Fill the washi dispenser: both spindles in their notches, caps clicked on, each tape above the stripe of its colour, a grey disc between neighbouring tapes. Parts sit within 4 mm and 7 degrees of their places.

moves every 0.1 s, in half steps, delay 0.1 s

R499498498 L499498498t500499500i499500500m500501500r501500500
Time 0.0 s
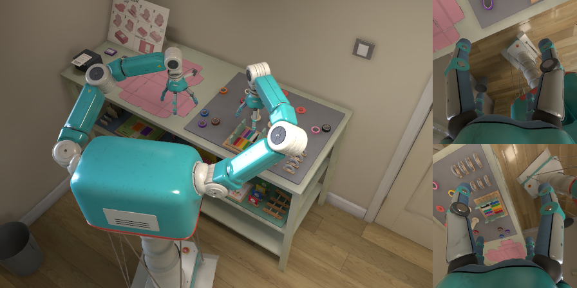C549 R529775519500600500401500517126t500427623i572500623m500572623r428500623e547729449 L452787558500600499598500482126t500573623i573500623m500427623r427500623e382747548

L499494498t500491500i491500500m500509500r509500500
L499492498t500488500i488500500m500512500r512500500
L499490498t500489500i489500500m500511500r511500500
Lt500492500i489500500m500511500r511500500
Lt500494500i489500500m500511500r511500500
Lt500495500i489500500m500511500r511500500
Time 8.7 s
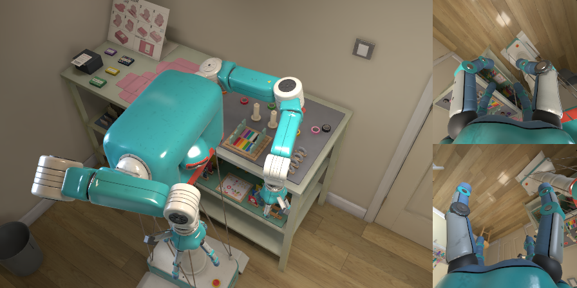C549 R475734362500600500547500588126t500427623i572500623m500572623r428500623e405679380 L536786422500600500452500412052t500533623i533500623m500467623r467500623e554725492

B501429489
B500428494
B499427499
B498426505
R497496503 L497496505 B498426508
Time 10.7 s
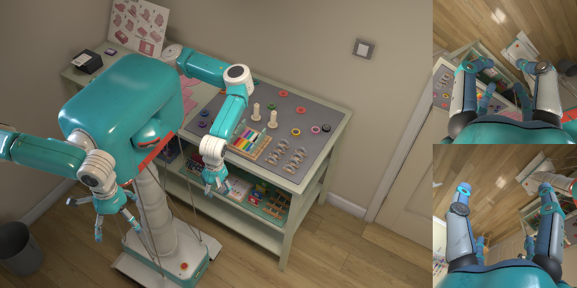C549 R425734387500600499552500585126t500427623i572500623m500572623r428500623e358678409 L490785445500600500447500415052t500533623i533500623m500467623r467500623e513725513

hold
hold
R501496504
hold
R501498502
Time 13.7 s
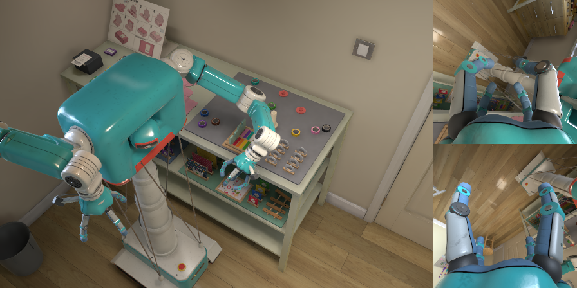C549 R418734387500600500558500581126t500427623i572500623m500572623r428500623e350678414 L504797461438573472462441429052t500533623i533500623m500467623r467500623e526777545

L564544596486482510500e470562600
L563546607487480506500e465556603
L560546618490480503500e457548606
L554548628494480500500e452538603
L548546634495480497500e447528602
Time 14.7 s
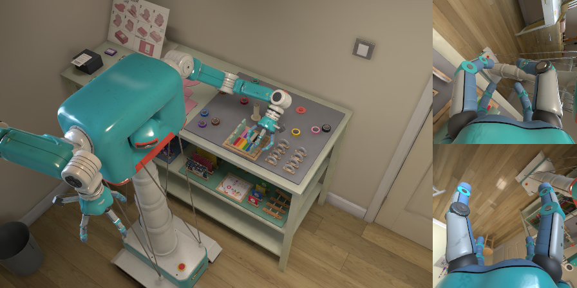C549 R417734387500600500558500581126t500427623i572500623m500572623r428500623e350678414 L532820522451565443487429431052t500533623i533500623m500467623r467500623e501797600

L501508643513490486500e439476579
L495502638515492486500e442470574
L493496631517494485500e446464567
L495490624520494484500e452462559
L501488622524494483500e456458552
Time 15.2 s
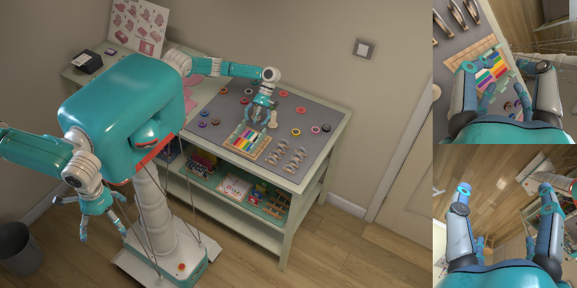C549 R417734387500600500558500581126t500427623i572500623m500572623r428500623e350679414 L533823565467578447486441421052t500533623i533500623m500467623r467500623e485790621

L504488619530494481500e461456546
L507484614532496481500e466454541
L509480607534496480500e468456536
L511476601534496480500
L510474589531498483500
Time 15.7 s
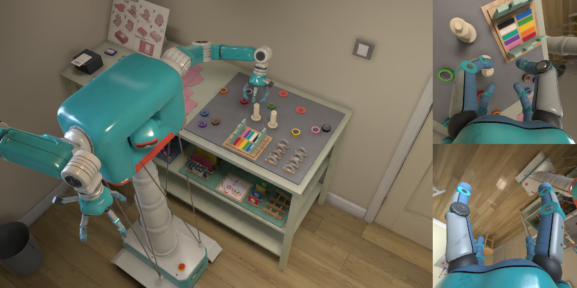C549 R417734387500600500558500581126t500427623i572500623m500572623r428500623e350679414 L535820597485594470482467407052t500533623i533500623m500467623r467500623e474778633

L507472577527500486500
L508472564523500487500
R502498499 L505476555520500490500
L504480543517500493500
L502484531513500494500
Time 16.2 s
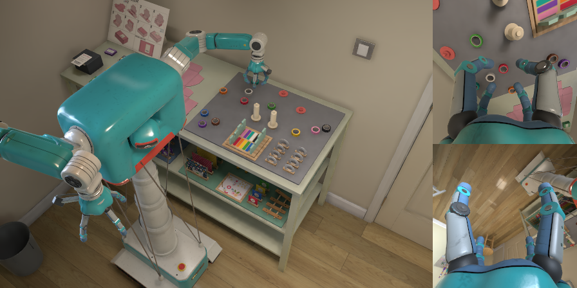C549 R417734387500600500558500581126t500427623i572500623m500572623r428500623e350679414 L537814618497600493480493402052t500533623i533500623m500467623r467500623e469769639

L503488518507500496500
hold
hold
L498498501
hold
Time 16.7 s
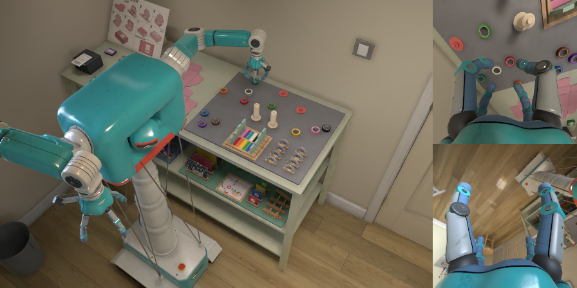C549 R418734387500600500558500581126t500427623i572500623m500572623r428500623e350678414 L538811622500600500480500402052t500533623i533500623m500467623r467500623e468767640

L498500501
L495514504
L488532510500498500500
L480556516500494500500
L472578520500490500500
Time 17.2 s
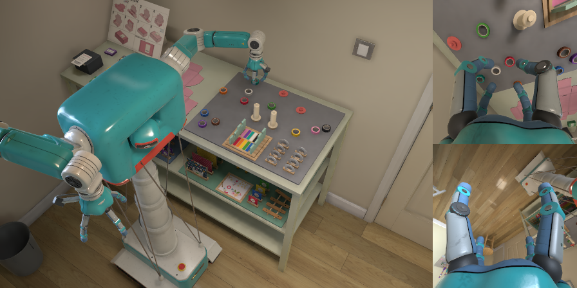C549 R418734387500600500558500581126t500427623i572500623m500572623r428500623e350678414 L536815623500600499480500402052t500533623i533500623m500467623r467500623e466768639

L469590523500488500500e464540489
L469592523500488500500e465542487
L470590521502490499500e469538486
L472584518502490501500e473534485
L479560514502492499500
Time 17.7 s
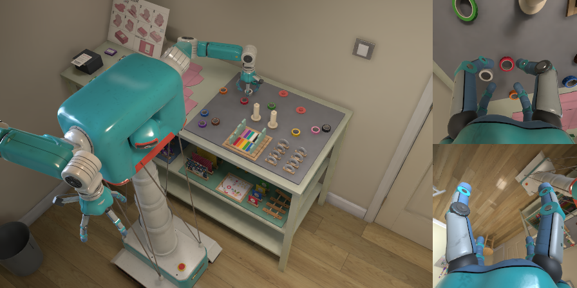C549 R418734387500600500558500581126t500427623i572500623m500572623r428500623e350679414 L528839629500600500490500400052t500533623i533500623m500467623r467500623e457778637

L486538510500494500500
L493516504
L498502501
hold
hold
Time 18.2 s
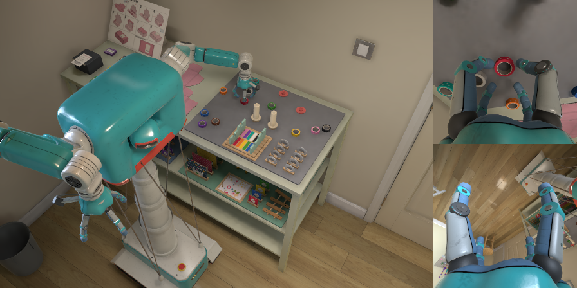C549 R418734387500600500558500581126t500427623i572500623m500572623r428500623e350678414 L525848631499600500495500400052t500533623i533500623m500467623r467500623e455782635

hold
hold
hold
hold
L500498500
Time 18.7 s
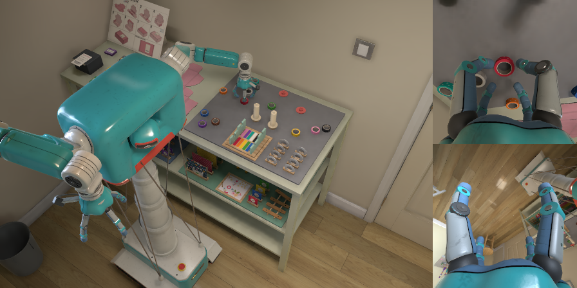C549 R418734387500600500558500581126t500427623i572500623m500572623r428500623e350678414 L525848631499600500495500400052t500533623i533500623m500467623r467500623e455781635

L502498499
hold
hold
L500500500
L500506500
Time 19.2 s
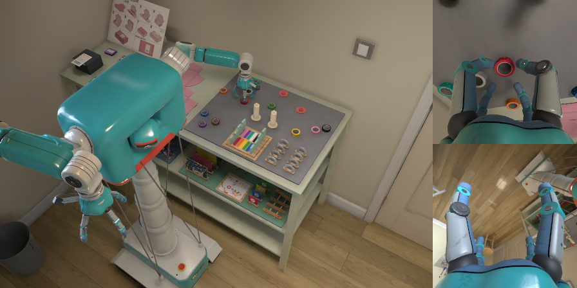C549 R418734387500600500558500581126t500427623i572500623m500572623r428500623e350678414 L525848631499600500495500400052t500533623i533500623m500467623r467500623e455782635

L500516500
L499526502t500494498i492500498m500508498r508500498
L501530502501498498500t500496500i497500500m500503500r503500500
L500524500t500496500i496500500m500504500r504500500
L498516501500500500500t500497501i497500501m500503501r503500501
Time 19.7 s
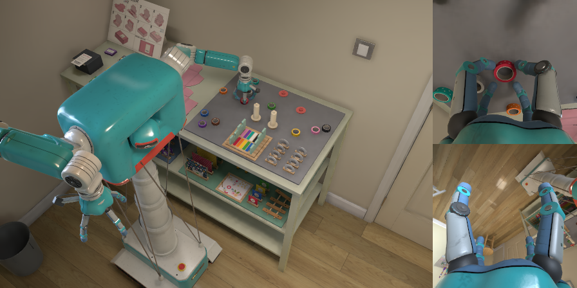C549 R418734387500600500558500581126t500427623i572500623m500572623r428500623e350678414 L525853631500600500495500400047t500530622i530500622m500470622r470500622e455784634

Lt500496500
L500500500t500494499i492500498m500508498r508500498
Lt500482492i475500488m500525488r525500488
Lt500478489i469500483m500531483r531500483
L500496500t500482491i474500486m500526486r526500486
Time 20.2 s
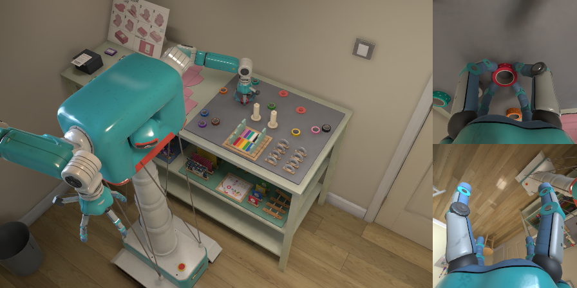C549 R418734387500600500558500581126t500427623i572500623m500572623r428500623e350678414 L525856631500600501495501400036t500525623i525500622m500475622r475500622e455785633

L500486500t500483492i476500488m500524488r524500488
L502472499t500484493
L507456488500508500500i477500489m500523489r523500489e504488507
L516442475500516500500e513484509
L524436458501526502500
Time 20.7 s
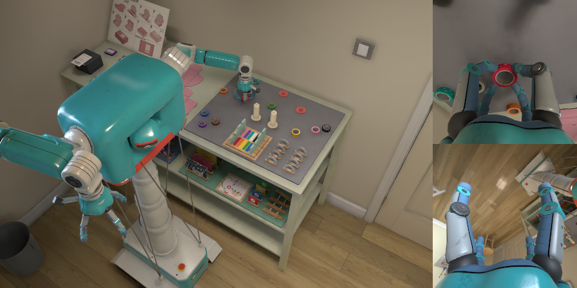C549 R417734387500600500558500581126t500427623i572500623m500572623r428500623e350678414 L526851630500600501493501400034t500524622i524500622m500476622r476500622e456783634

L530434444501534502500t500485493i478500489m500522489
L530434438500538500500r522500489
L526434439498538501500
L524438437498538501500
L521448440500536500500e541486497
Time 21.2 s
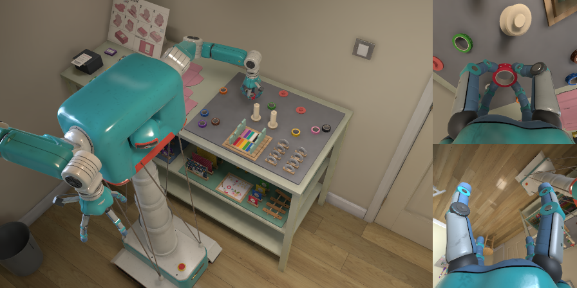C549 R418734387500600500558500581126t500427623i572500623m500572623r428500623e350679414 L533834616499600501463500407035t500524622i524500622m500476622r476500622e465775637

L514464453500528500500
L508478469500520500500
L502490485
L501494496
L500498500498500501500
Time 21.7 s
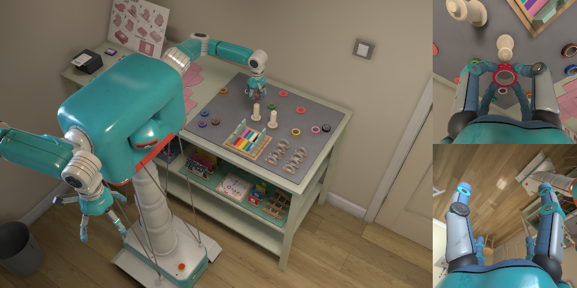C549 R418734387500600500558500581126t500427623i572500623m500572623r428500623e350678414 L537826605500600501443501418035t500524622i524500622m500476622r476500622e472773636

L501498502
hold
hold
hold
hold
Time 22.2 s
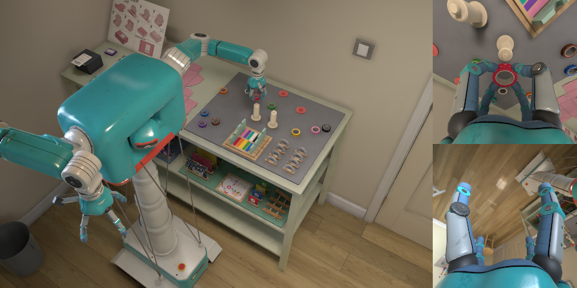C549 R418734387500600500558500581126t500427623i572500623m500572623r428500623e350678414 L537825605500600500443500418035t500524622i524500622m500476622r476500622e473773636

hold
L500502492
L501504483
L503508474501500498500
L504512470
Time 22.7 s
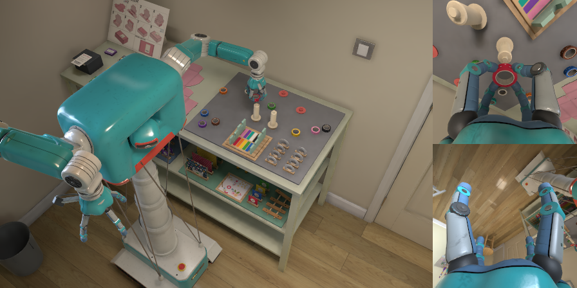C549 R417734387500600500558500581126t500427623i572500623m500572623r428500623e350678414 L537826603499600500443500418035t500524622i524500622m500476622r476500622e473773636

L502516479
L501518489
L499520496
L500522500
L500530500
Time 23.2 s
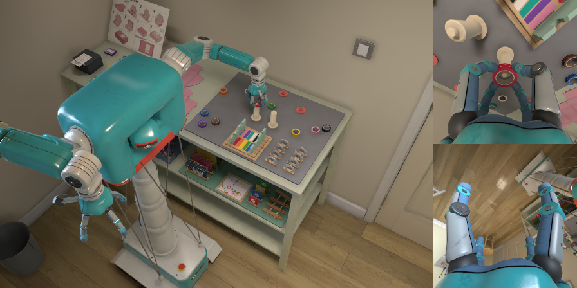C549 R418734387500600500558500581126t500427623i572500623m500572623r428500623e350678414 L538831598500600501443501418035t500524622i524500622m500476622r476500622e475776634

L500540500
L500550500e496528487
L501554502
L500552500
L500546500t500488495i483500493m500517493r518500493
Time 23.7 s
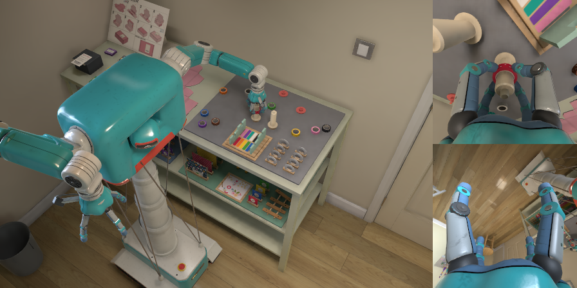C549 R418734387500600500558500581126t500427623i572500623m500572623r428500623e350678414 L538843598500600501443501418035t500524622i524500622m500476622r476500622e474781632

L500532500t500496498i494500498m500506498r506500498
L498516501t500501500i501500500m500499500r499500500
Lt500502500i502500500m500498500r498500500
Lt500503500i503500500m500497500r497500500
L500498500t500503500i503500500r497500500
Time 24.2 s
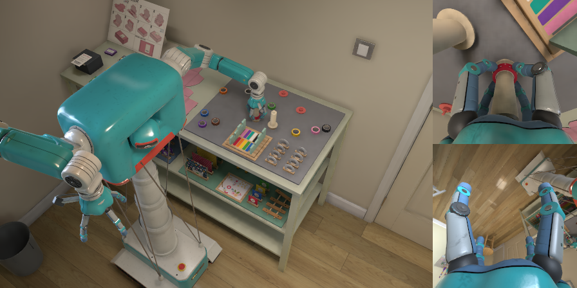C549 R418734387500600500558500581126t500427623i572500623m500572623r428500623e350678414 L538851598500600501443501418039t500526622i526500623m500474623r474500623e474784630

Lm500498500
L500496500t500502500i502500500m500498500r498500500
L500482500t500502500i502500500m500497500r498500500
L498464501r498500500
L498438501t500501501i502500501e501478512
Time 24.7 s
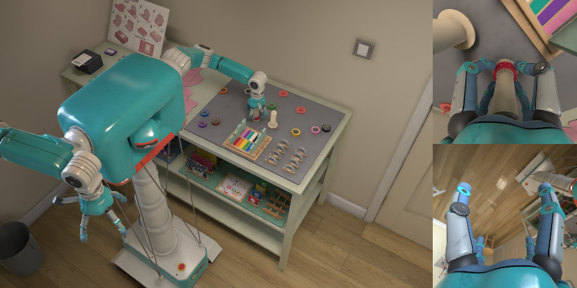C549 R418734387500600500558500581126t500427623i572500623m500572623r428500623e350678414 L538850598500600501443501418045t500530622i529500623m500471623r471500623e474783630

L500418500t500501501e504470515
L500414494498504501500e508468514
L501422483498508499500t500496500i496500500m500503501r503500501e511474509
L507444467496516493500t500495500i494500500m500504501r504500501
L513468451495524489500t500495500m500504500r505500500
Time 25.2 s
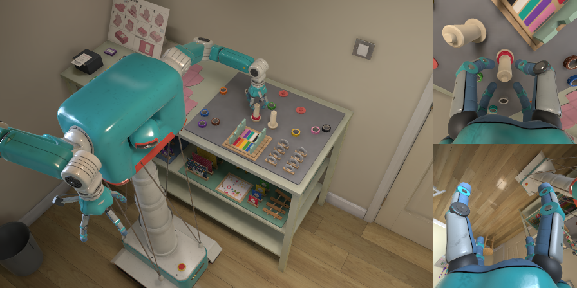C549 R417734387500600500558500581126t500427623i572500623m500572623r428500623e350678414 L538830597501600500441500420047t500530623i531500623m500469623r470500623e476776634

L521486442494530487500t500499499i498500499m500502499r502500499
L529498440494532485500t500492497i489500496m500512496r512500496
L537504440493532483500t500499500i499500500m500502500r502500500
L543508440493532483500t500494498i491500497m500509497r509500497e530522475
L548514441493532483500t500503502i504500502m500497502r497500502
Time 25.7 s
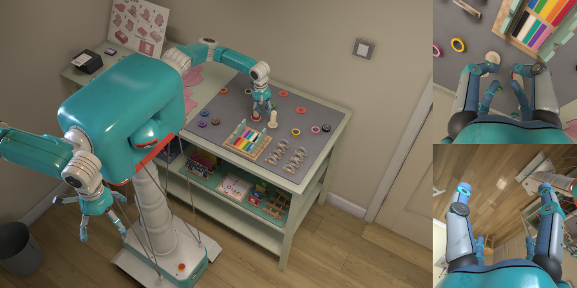C549 R418734387500600500558500581126t500427623i572500623m500572623r428500623e350678414 L544827583511599494424505436032t500523622i522500622m500477622r478500622e482777631

L550522442495532483500t500502501i503500501
L550526442497530482500r495500502
L546532441497530480500
L536536444498530480500
L527538449499528482500e512532468
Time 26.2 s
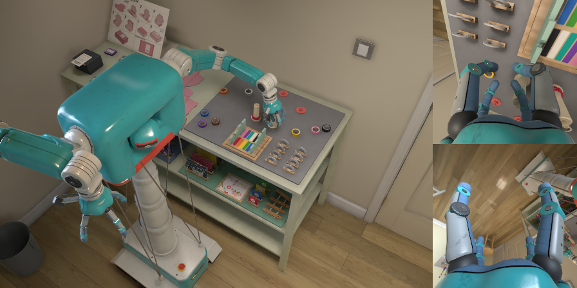C549 R418734387500600500558500581126t500427623i572500623m500572623r428500623e350678414 L559834565525595483409517463035t500524623i524500623m500476623r476500623e492783622

L516530462501520487500
L506518476500512492500
L501508489
L499500498499502498500
hold
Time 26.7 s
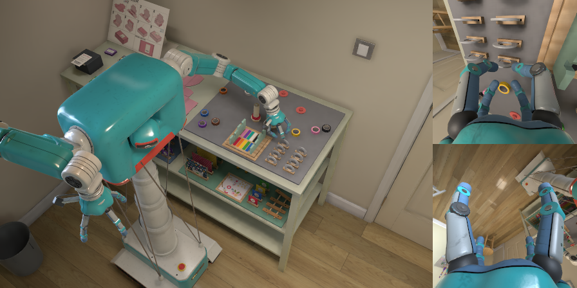C549 R418734387500600500558500581126t500427623i572500623m500572623r428500623e350678414 L563841556532592479406527478035t500524623i524500623m500476623r475500623e494788617

hold
hold
hold
hold
hold
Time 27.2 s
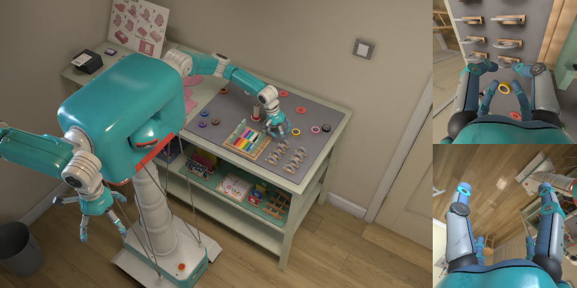C549 R418734387500600500558500581126t500427623i572500623m500572623r428500623e350678414 L563841556532592478406528478035t500524623i524500623m500476623r475500623e494788617

L500500500
L502504499t500496500i497500500m500504500r504500500
L501508498t500498499i497500499m500505498r505500498
L503512497t500494498i491500497m500510496r510500496
L503514497t500496500i496500500m500504500r505500500
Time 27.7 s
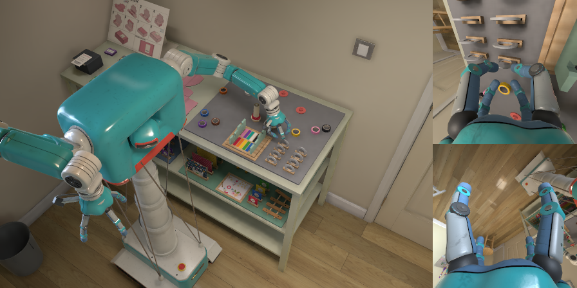C549 R418734387500600500558500581126t500427623i572500623m500572623r428500623e350678414 L564842556532592479406528478031t500522623i523500623m500478623r478500623e494788617

L503514495i498500501r502500501
L503512495t500498501i499500502m500501502r501500502
L503512497t500497501i497500501m500503501r503500501
L504510499t500496500i496500500m500504500r504500500
L503510497t500496500i495500500m500505500r505500500
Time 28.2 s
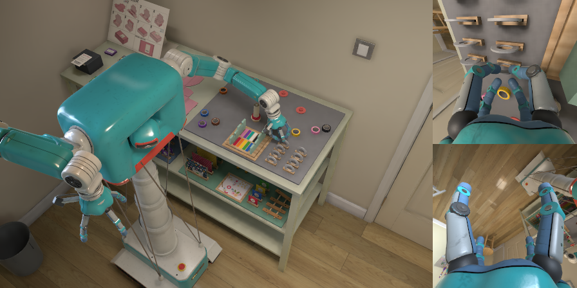C549 R418734387500600500558500581126t500427623i572500623m500572623r428500623e350678414 L565846555532592479406527478021t500517623i518500623m500483623r483500623e494790615

L503508497t500495500i495500500m500505500r505500500
L502504499t500496500i495500500m500505500r505500500
Lt500495500i495500500m500505500r505500500
Lt500495500i495500500m500506500r505500500
Lt500499500i494500500m500506500r506500500
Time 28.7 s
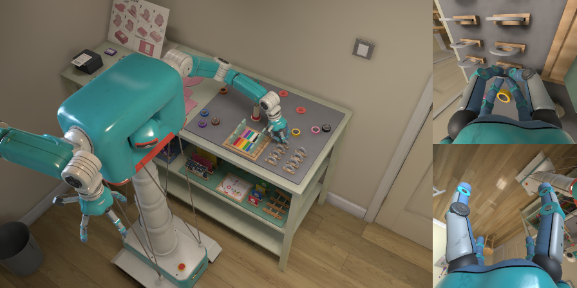C549 R418734387500600500558500581126t500427623i572500623m500572623r428500623e350678414 L565848554532592479406527478009t500511623i512500623m500489623r489500623e495791614

Lt500498499i496500498m500504498r504500498
Lt500494496i491500494m500510494r510500494
L500492500t500489494i485500490m500515490r515500490
L500482500t500488493i484500489m500517489r516500489
L499468502498498499500i485500491m500516490
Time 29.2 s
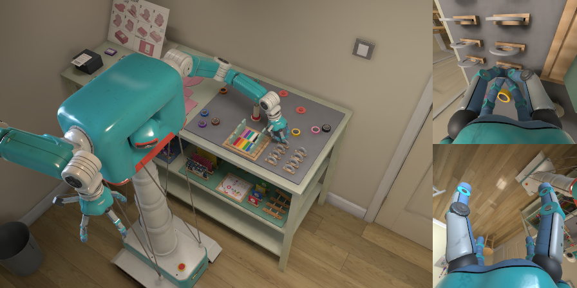C549 R418734387500600500558500581126t500427623i572500623m500572623r428500623e350678414 L565848554532592479406527478004t500509623i509500623m500492624r492500623e495791614

L497460505494496500500t500490494e495492512
L495460512488490501500r514500492e484496517
L495464520482486501500m500514491
L492468525473482501500
L492472529469478500500
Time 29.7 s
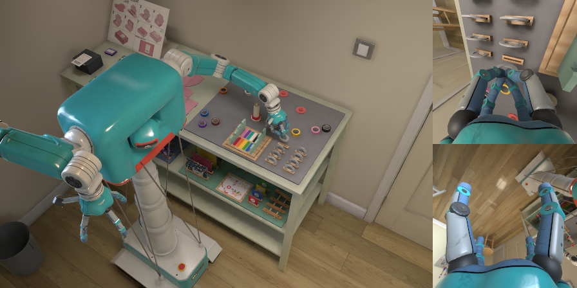C549 R418734387500600500558500581126t500427623i572500623m500572623r428500623e350678414 L565839557534590473408525469002t500508622i508500622m500493623r493500622e492789618

L488474530469476502500
L488476532469476502500
L486478533468478505500
L484480533468478505500
L484482533470476504500
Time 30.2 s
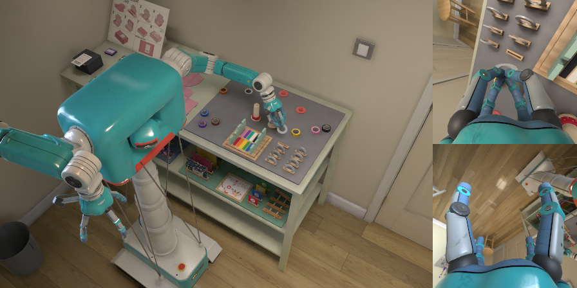C549 R418734387500600500558500581126t500427623i572500623m500572623r428500623e350678414 L562832565539581456417511445002t500508622i508500622m500493623r493500622e479789624

L484484533470476504500e445518503
L482484534470476504500e444518501
L481484535471476506500e444516501
L479486535471476506500
L479488535470476504500
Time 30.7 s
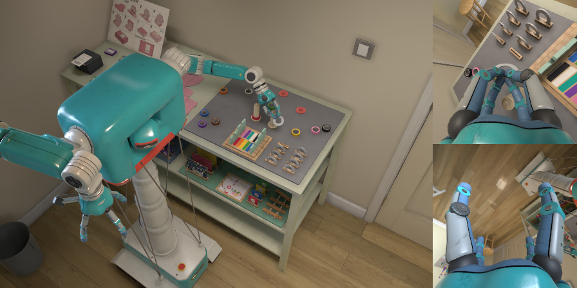C549 R418734387500600500558500581126t500427623i572500623m500572623r428500623e350678414 L558828573547570445430491429002t500508622i508500622m500493623r493500622e464793626

L479488535470474504500
L477488536472474504500
L477488536471476502500
L477490536471476502500
L476492534469474502500
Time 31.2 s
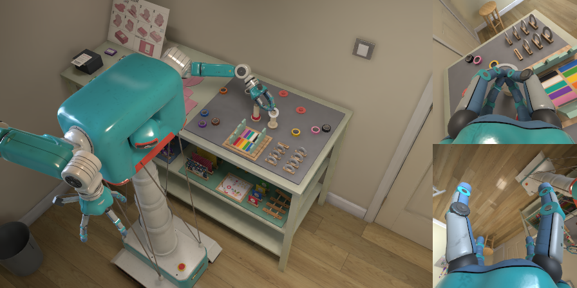C549 R417734387500600500558500581126t500427623i572500623m500572623r428500623e350679414 L552825583559554440450466420002t500508622i508500622m500493623r493500622e449797624

L474492532469474500500
L473492530470476498500i486501491r514501491
L475492530470478498500i486501491r514501491
L476494527470480498500i486501492r514501492
L478494525472480497500i486501492r514501492
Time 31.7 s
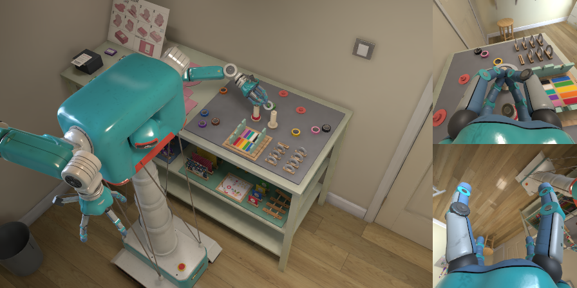C549 R417734387500600500558500581126t500427623i572500623m500572623r428500623e350679414 L545822592573537442469444424002t500508622i508500622m500493623r493500622e435801617

L483494519478486496500i486501492r514501492
L489496511487492497500i486501492r514501491
L495498505494496500500i486501492r514501491
Li486502492r514502492
Li486502492r514502492
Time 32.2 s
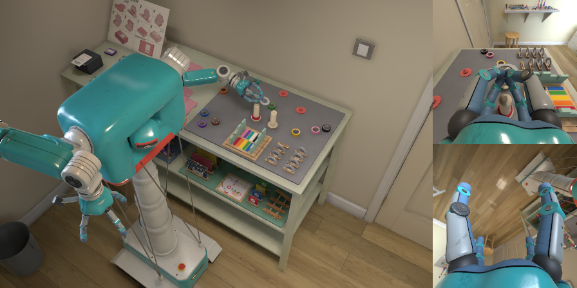C549 R417734387500600500558500581126t500427623i572500623m500572623r428500623e350679414 L541821596580526446476432431002t500508622i508500622m500493623r493500622e428804610

Li486502492r514502492
Li486502492r514502492
Li486502492r514502492
Li486502492r514502492
Li486502492r514502492
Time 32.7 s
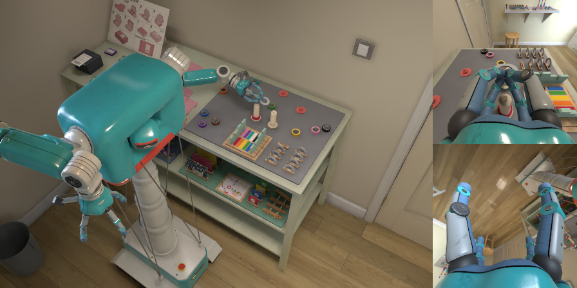C549 R417734387500600500558500581126t500427623i572500623m500572623r428500623e350679414 L541821596580526446476432431002t500508622i508500622m500493623r493500622e428804610

Li486502492r514502492
Li486502492r514502492
L498500501i486502492r514502491
L492506502i486502492r514502491
L485516506i486502492r514502492
